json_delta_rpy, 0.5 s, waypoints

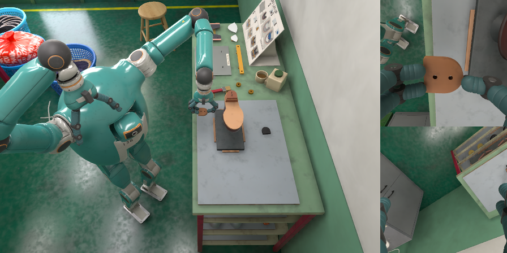R 256 -178 572, 20 1 -98, 0 100 1, 126, tips 0 -75 146, 12 74 147, -12 74 147. L 317 296 174, -1 -1 -100, 85 53 -1, 38, tips 0 28 130, 12 -27 131, -12 -27 131. Base. Camera 771 -411 1225, -35 46 -81, 82 58 -2

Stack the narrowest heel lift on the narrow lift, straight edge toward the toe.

{"right": {"position": {"x": -0.2, "y": 0.3, "z": 0.3}}, "left": {"position": {"x": 29.8, "y": 46.1, "z": 85.7}, "rotation": {"roll": 0.1, "pitch": 0.1, "yaw": 39.7}, "grip": 0.18, "thumb": {"thumb_x": 0.0, "thumb_y": -13.0, "thumb_z": -6.1}, "index": {"index_x": 0.0, "index_y": 10.0, "index_z": -4.0}, "middle": {"middle_x": 0.0, "middle_y": 11.0, "middle_z": -5.0}}}
